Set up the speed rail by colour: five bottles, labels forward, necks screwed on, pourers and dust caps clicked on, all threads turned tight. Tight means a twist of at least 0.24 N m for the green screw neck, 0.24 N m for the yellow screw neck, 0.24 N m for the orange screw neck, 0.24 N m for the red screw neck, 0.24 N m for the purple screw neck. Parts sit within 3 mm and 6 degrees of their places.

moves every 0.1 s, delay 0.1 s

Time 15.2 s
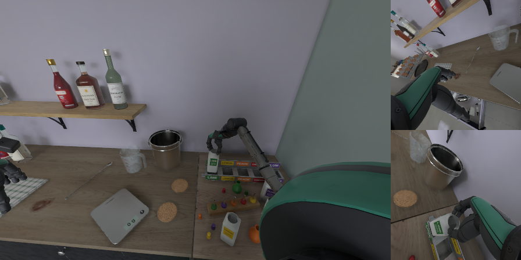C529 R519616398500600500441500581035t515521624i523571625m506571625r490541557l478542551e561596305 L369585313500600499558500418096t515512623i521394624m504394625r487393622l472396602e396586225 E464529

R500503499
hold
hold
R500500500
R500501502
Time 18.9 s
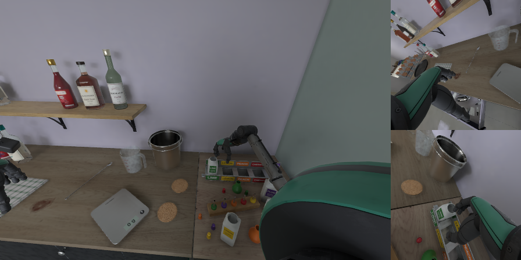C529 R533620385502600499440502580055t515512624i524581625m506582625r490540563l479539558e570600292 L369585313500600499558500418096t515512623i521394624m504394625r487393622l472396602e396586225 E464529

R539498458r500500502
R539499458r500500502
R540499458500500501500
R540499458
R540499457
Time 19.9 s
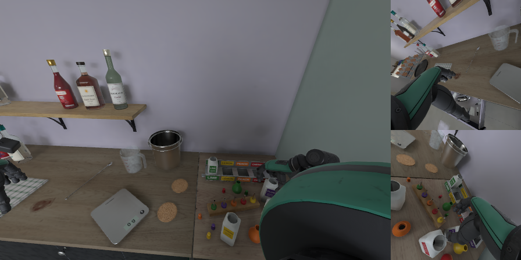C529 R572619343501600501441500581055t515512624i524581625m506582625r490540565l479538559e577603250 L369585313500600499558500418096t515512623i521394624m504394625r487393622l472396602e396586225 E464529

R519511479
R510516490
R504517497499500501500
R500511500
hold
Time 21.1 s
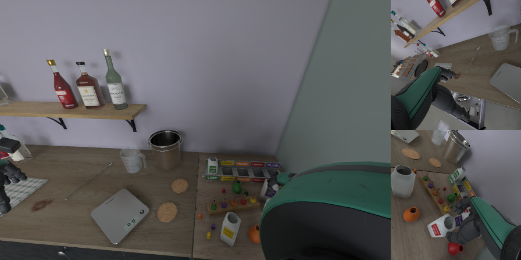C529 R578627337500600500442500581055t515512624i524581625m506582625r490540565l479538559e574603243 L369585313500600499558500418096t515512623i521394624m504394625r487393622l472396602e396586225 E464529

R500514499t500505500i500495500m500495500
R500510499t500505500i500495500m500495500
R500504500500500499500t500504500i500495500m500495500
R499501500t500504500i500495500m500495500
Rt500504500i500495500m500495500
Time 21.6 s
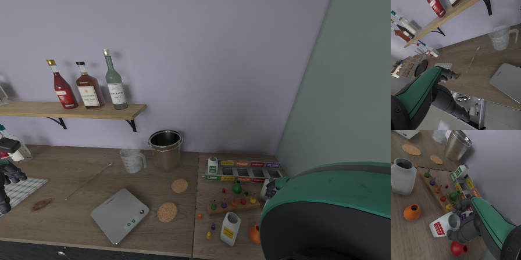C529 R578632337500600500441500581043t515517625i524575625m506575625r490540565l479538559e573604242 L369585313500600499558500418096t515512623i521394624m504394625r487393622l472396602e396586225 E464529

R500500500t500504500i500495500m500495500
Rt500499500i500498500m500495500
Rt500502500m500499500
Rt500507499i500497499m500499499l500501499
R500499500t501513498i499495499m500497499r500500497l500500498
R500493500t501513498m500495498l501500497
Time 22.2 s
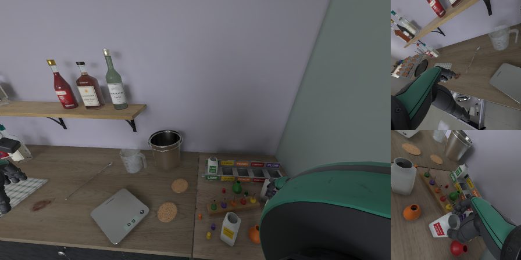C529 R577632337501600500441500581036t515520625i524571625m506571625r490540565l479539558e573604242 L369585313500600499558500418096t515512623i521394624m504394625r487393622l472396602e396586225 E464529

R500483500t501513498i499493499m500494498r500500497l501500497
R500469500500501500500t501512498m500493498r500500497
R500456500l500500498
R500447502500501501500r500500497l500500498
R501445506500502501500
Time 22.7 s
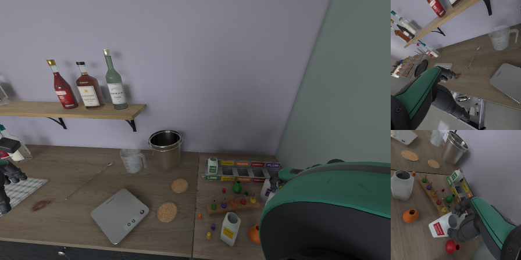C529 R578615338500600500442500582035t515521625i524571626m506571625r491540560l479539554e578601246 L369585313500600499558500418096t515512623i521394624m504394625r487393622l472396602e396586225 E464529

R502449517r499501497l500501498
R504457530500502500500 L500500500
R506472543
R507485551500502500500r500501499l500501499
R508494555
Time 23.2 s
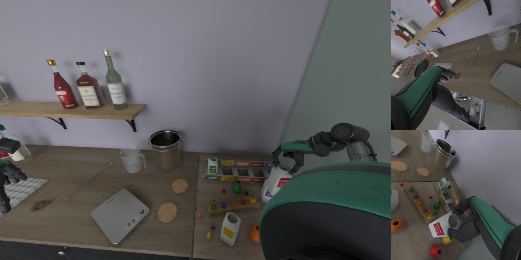C529 R580596354500600500445500584035t515520625i524571626m506571625r490541557l478540552e589594267 L369585313500600499558500418096t515512623i521394624m504394625r487393622l472396602e396586225 E464529

R508498556500502500500
R508500556r500501499l500501499
R508501556501502499500
R508505554
R507511549502502499500
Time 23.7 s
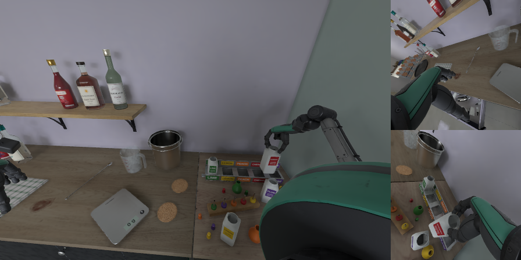C529 R584596383500600499447501585035t515520625i524571626m506571625r490542556l478542551e593582289 L369585313500600499558500418096t515512623i521394624m504394625r487393622l472396602e396586225 E464529

R505526536
R503540522501502500500
R502545509
R501541502501501500500
R500530499
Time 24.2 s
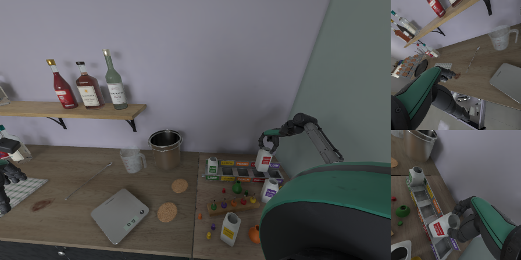C529 R586613394500600499450501586035t515520625i524571626m506571625r490542556l478542551e590581294 L369585313500600499558500418096t515512623i521394624m504394625r487393622l472396602e396586225 E464529

R499518499
R500507500
hold
hold
R499500499
hold
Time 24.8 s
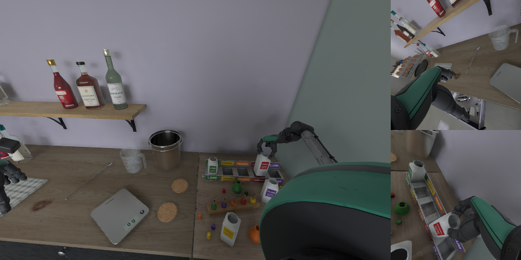C529 R586618394500600500450500586035t515520625i524571626m506571625r490542556l478542551e589583293 L369585313500600499558500418096t515512623i521394624m504394625r487393622l472396602e396586225 E464529

R500500500
R500503502
R500505504501501499500
R500507505
R500508504
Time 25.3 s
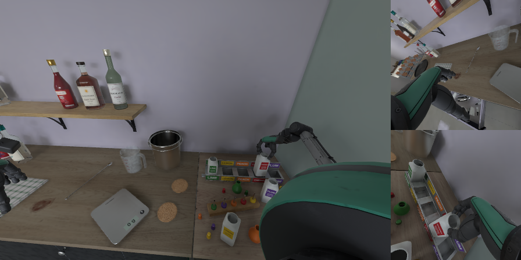C529 R586620395501600501450500587035t515520625i524571626m506571625r490542556l478542551e589584293 L369585313500600499558500418096t515512623i521394624m504394625r487393622l472396602e396586225 E464529

R500509502
R500510500
R500510500
R500510500
hold
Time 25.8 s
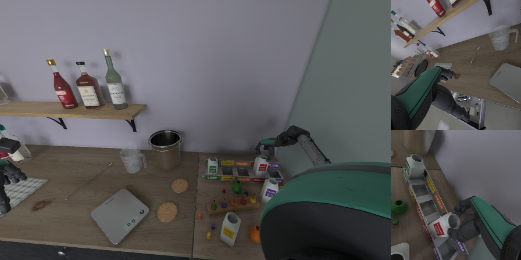C529 R586625396501600501451500587035t515520625i524571626m506571625r490542556l478542551e588585294 L369585313500600499558500418096t515512623i521394624m504394625r487393622l472396602e396586225 E464529

hold
hold
R500502500
R500506500
R500510499
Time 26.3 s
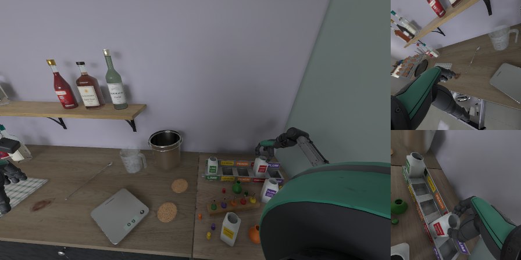C529 R586627396501600501451500587035t515520625i524571626m506571625r490542556l478542551e587585294 L369585313500600499558500418096t515512623i521394624m504394625r487393622l472396602e396586225 E464529

R500511499
R500510500
R500507500t501509498i500495499m500495499r500501500
Rt500503500i500498500m500498500
Rt500499500i500501500m500501500r500499500
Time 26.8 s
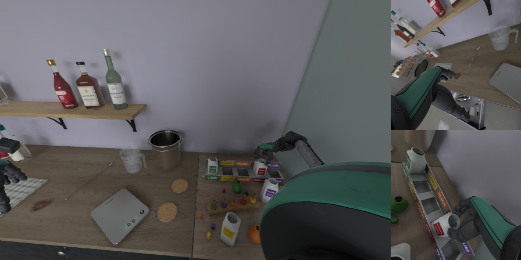C529 R586631396501600501451500587036t515520624i524571626m506571626r490543556l478542551e586586293 L369585313500600499558500418096t515512623i521394624m504394625r487393622l472396602e396586225 E464529

Rt500499500i500502500m500502500r500499500
R500498500t500499500i500502500m500502500
R500492500t500498500i500502500m500503500
R500485500t500495500i500506500m500506500r500500501l500499501
R501478496500502500500t500493500i500509500m500509500r500498503
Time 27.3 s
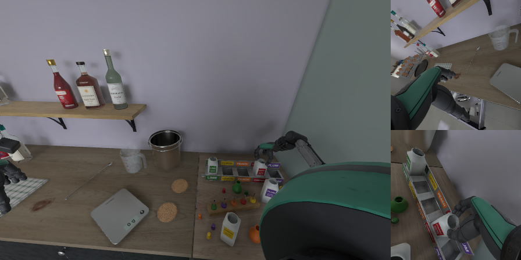C529 R586628396501600501451500587044t515516625i524575626m506575626r490542556l478541551e587586293 L369585313500600499558500418096t515512623i521394624m504394625r487393622l472396602e396586225 E464529

R503477489500505500500r500499506l501498505
R507485474500507500500r500499504l501499504
R511495459500507501500t500499500
R515500449499508501500r500500502l501499503
R517500445499509500500
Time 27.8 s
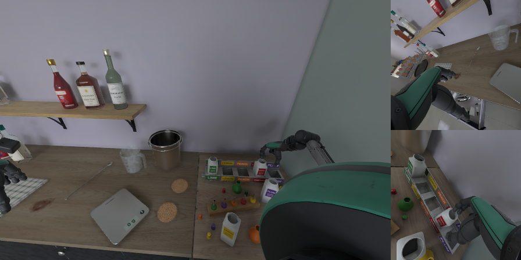C529 R590622381500600501461499592056t515511625i524582626m506582626r490540562l479539556e590591278 L369586313500600499558500418096t515512623i521394624m504394625r487393622l472396602e396586225 E464529

R517500443499510500500r500500502
R517501443499510500500r500500502l500500502
R516502443499510500500r500500502
R516502443499509500500r500500502
R517501443499509501500
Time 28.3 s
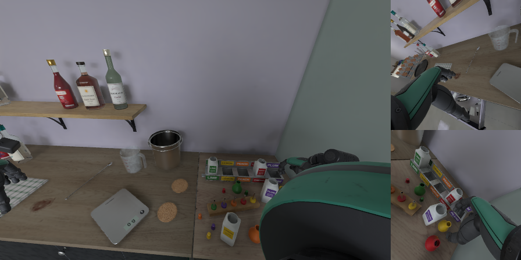C529 R598622351501600501478499597056t515511625i524582626m506582626r490540565l479539559e586597250 L369585313500600499558500418096t515512623i521394624m504394625r487393622l472396602e396586225 E464529

R517501443499509501500
R516502443499510500500
R515502445499509500500
R513502453499508501500
R510503464500506501500
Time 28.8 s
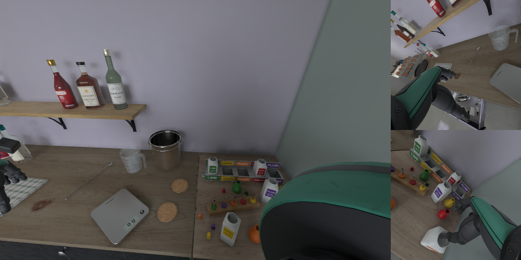C529 R606623324500600500494500600056t515511625i524582626m506582626r490540566l479539559e574596228 L369585313500600499558500418096t515512623i521394624m504394625r487393622l472396602e396586226 E464529

R506508480500504500500
R503512492499503500500
R501509499
hold
hold
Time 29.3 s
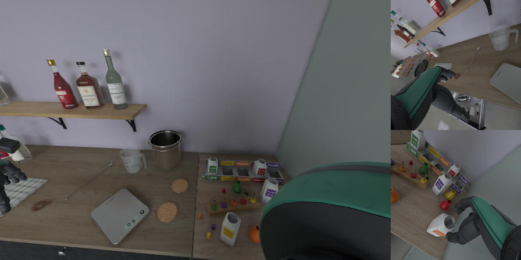C529 R608627318500600500499500600056t515511625i524582626m506582626r490540566l479539559e570596223 L369585313500600499558500418096t515512623i521394624m504394625r487393622l472396602e396586225 E464529

hold
R499506500e502497497
R499512500t500502500i500497500m500497500e502495495
R500515500t500504500i500495500m500494500e502495495
R500513501t500504500i500495500e501496496
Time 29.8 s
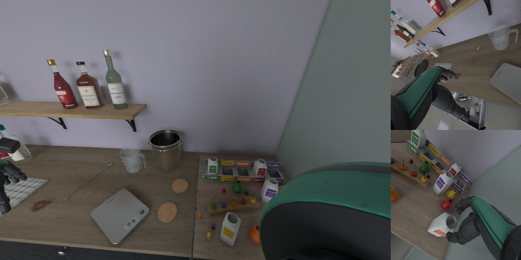C529 R608630318500600500499500600052t515513625i524579626m506579626r490540566l479539559e571595222 L369585313500600499558500418096t515512623i521394624m504394625r487393622l472396602e396586225 E464529

R500508500t500504500i500494500m500494500e501497497
R500503500t500504500i500494500m500494500
Rt500504500i500494500m500494500
Rt500505500i500493500m500494500
Rt500505500i500493500m500494500
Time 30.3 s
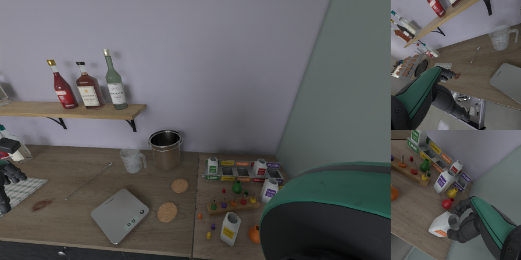C529 R608633318500600500499500600038t515518625i524571626m506571626r490540566l479539559e571594221 L369586313500600499558500418096t515512623i521394624m504394625r487393622l472396602e396586225 E464529

Rt500503499i499498499m500498499
Rt501508498i499497498m500497498r500500499l500500499
R500499500t501513498i499496499m500496498r500500497l500500497
R500493500t501514498i499494499m500494498l501500497
R500484500t501513498r500500497l501501497
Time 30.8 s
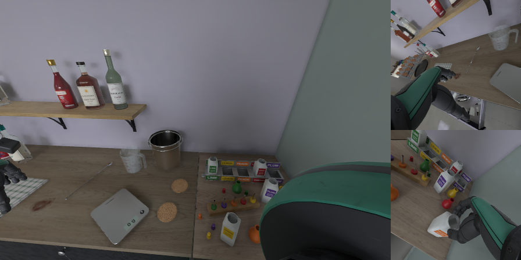C529 R608632318500600500499500600036t515519624i524570626m507570626r491540563l479539557e572594221 L369585313500600499558500418096t515512623i521394624m504394625r487393622l472396602e396586225 E464529

R500470500i499493498r500500497l501501497
R500457500500501500500
R500448501r500500497l500500498
R497446504e518493510
R492450514500501501500r499501497l500500498e521496519
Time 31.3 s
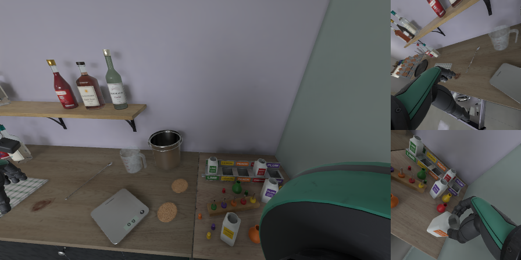C529 R607610319500600500500500600036t515519624i524570625m507570626r491540559l479540553e579590223 L369585313500600499558500418096t515512623i521394624m504394625r487393622l472396602e396586225 E464529

R486456525
R480470536500501500500
R475483543500501500500r500501499l500501499
R473493547500501500500
R472497548500501500500
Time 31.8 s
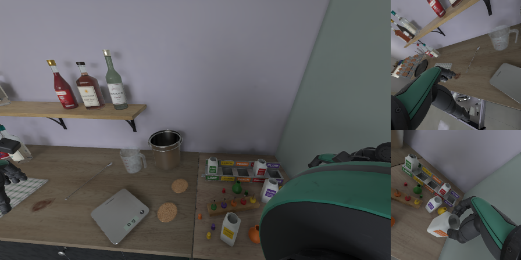C529 R597597337500600499502501600036t515519624i524570625m507570626r490541557l479541551e592587239 L369586313500600499558500418096t515512623i521394624m504394625r487393622l472396602e396586225 E464529

R472499548501501500500t500512498r500501499l500501499
R472500548501501500500
R472500547501502500500
R472499547
R472499548e508485546
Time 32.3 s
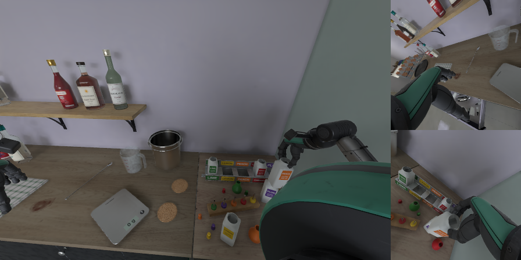C529 R583597362500600499504501600036t514519624i524570625m507570626r490542556l478542551e598584263 L369586313500600499558500418096t515512623i521394624m504394625r487393622l472396602e396586225 E464529

R472499548501501500500
R472500548
R472500548501501500500
R474505545
R476511541501501500500e497475536
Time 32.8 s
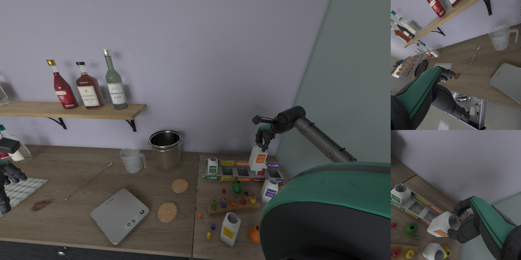C529 R568597386500600499505501600036t514519624i524569625m507570626r490542556l478542551e599573287 L369585313499600499558500418096t515512623i521394624m504394625r487393622l472396602e396586225 E464529

R483526529e497483523
R490539517501501500500e498493510
R496543507501501501500
R499538501
R500527499
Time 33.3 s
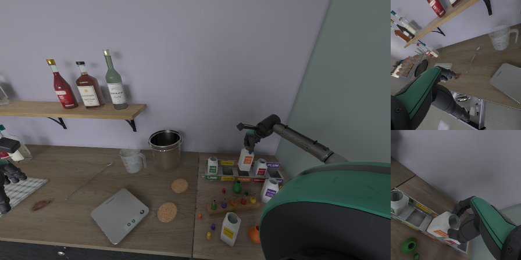C529 R563614395500600500507500600036t514519624i524569625m507570626r490542556l478542551e598568293 L369585313500600499558500418096t515512623i521394624m504394625r487393622l472396602e396586225 E464529

R500516499
R500507499
hold
hold
hold
R501501502500501499500
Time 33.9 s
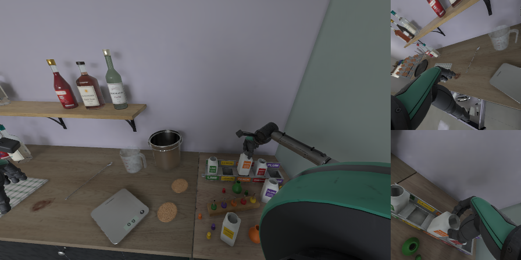C529 R563618395500600500507500600036t514519624i524569625m507570626r490542556l478542551e598570293 L369585313500600499558500418096t515512623i521394624m504394625r487393622l472396602e396586225 E464529

R501504504500501498500
R500506505501500497500
R499506505501500496500
R500506504
R500506502t502512498m499493498r499501500
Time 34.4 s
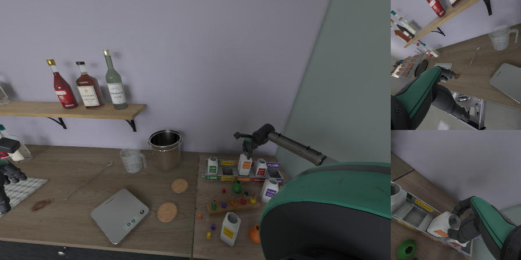C529 R564621397505600501508499600036t514519624i524569625m507570626r490542556l478542551e597568295 L369585313500600499558500418096t515512623i521394624m504394625r487393622l472396602e396586225 E464529

R500508500
R500509499
R500509499
R500508500e500498501
hold
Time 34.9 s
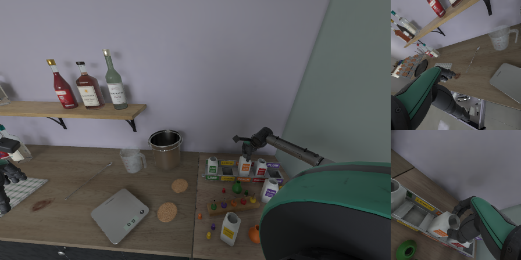C529 R564626397505600501508499600035t515519624i524569625m506569626r489543556l478542551e597569296 L369585313500600499558500418096t515512623i521394624m504394625r487393622l472396602e396586225 E464529

hold
hold
R500502499
R500506500
R500510500
R500511500t500512498i500494499
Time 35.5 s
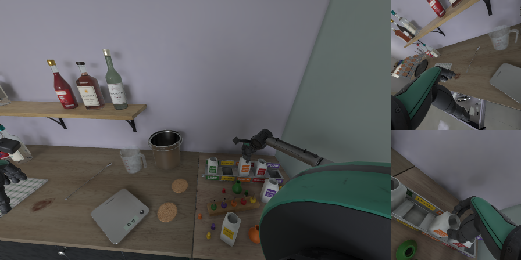C529 R564628397505600501508499600035t515519624i524569625m506569626r489543556l478542551e596569296 L369586313500600499558500418096t515512623i521394624m504394625r487393622l472396602e396586225 E464529

R500511499
R500508500t500509498i500496499m500495498
Rt500503500i499498500m500498500
Rt500499500i499500500m500501500
R500500499i500501500m500502500
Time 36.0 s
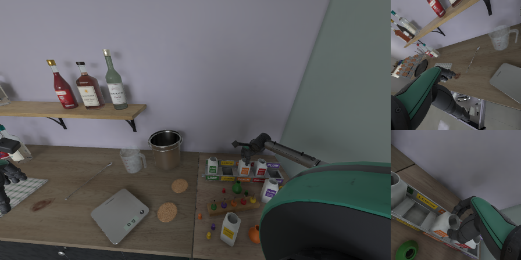C529 R564632397505600501508499600037t515518624i524570626m506570626r489543556l478542551e596570296 L369586313500600499558500418096t515512623i521394624m504394625r487393622l472396602e396586225 E464529

R500499499t501499500i500502500m500502500
R500492500t501498500i500503500m500502500
R500485500t500495500i500507500m500507500r500499501l500499501
R502478496t500493500i500510500m500510500r500500503l501497503
R506476490500501501500t500496500r500499504l500499504
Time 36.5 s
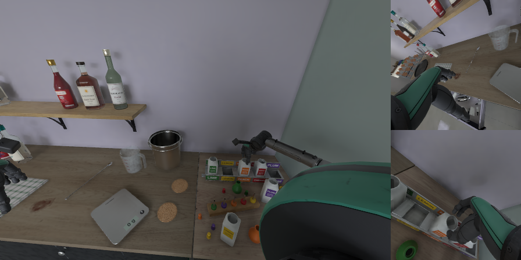C529 R564627397505600501508499600050t515513624i524578626m506578626r490542557l478540552e597569295 L369586313500600499558500418096t515512623i521394624m504394625r487393622l472396602e396586225 E464529

R514483477499502501500l500499503
R522491464499502501500r501497504l501500505
R528496455499502501500r501498504e510519449
R531496451500503501500l501500504e509514445
R531496450500503501500r500500502e504512444
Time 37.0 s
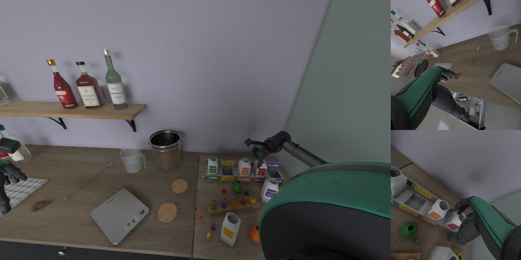C529 R575621379502600501512499599056t515511624i524582626m506582626r491540564l479539558e601576274 L369585313500600499558500418096t515512623i521394624m504394625r487393622l472396602e396586225 E464529

R529497453499502501500r500500502e495519447
R522503463499502501500e491517459
R515510475
R507515488499501501500
R502517497
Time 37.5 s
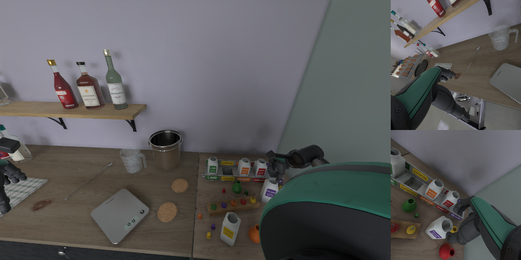C529 R585623362500600500515500599056t515511624i524582626m506582626r491540566l479539560e599583255 L369585313500600499558500418096t515512623i521394624m504394625r487393622l472396602e396586226 E464529

R500512500
hold
hold
hold
R500503500
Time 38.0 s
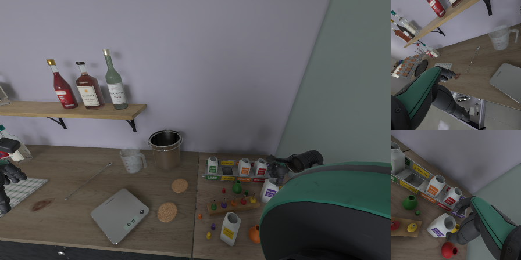C529 R585627362500600500516500599056t515511624i524582626m506582626r491540566l479539560e598583255 L369585313500600499558500418096t515512623i521394624m504394625r487393622l472396602e396586225 E464529

R500506500
R500511500
R500514500t500503500i500497500m500497500
R499513500t500505500i500495500m500494500
R499508499t500505500i500495500
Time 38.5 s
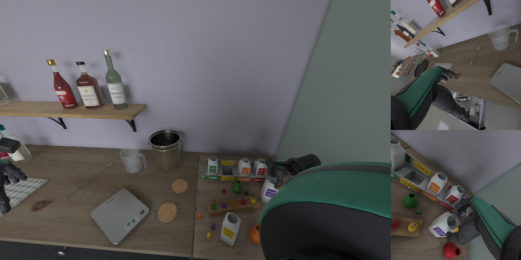C529 R585632362500600500516500599051t515514624i524579626m506579626r491540566l479539560e597585254 L369585313500600499558500418096t515512623i521394624m504394625r487393622l472396602e396586225 E464529

R500504499t500504500i500495500m500494500
R500501500t500504500i500494500m500494500
Rt500504500i500494500m500494500
Rt500504500i500494500m500494500
Rt499500500i500494500m500499500
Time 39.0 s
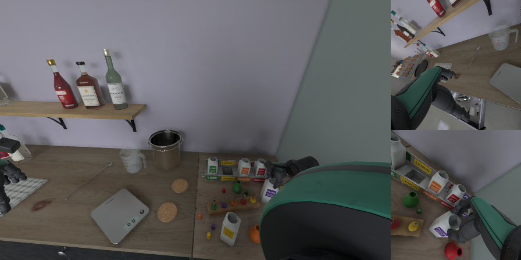C529 R585633362500600500516500599038t515518625i524571626m506571626r491540566l479539560e597585254 L369585313500600499558500418096t515512623i521394624m504394625r487393622l472396602e396586225 E464529

Rt500504499i500498499m500498498
Rt500509499i499498499m500496498r499501498l500500498
R500499500t501510499i499498499r500500497
R500492500i499497499r500500497l501500497
R500482500500499500500i500496499m500494498r500500497
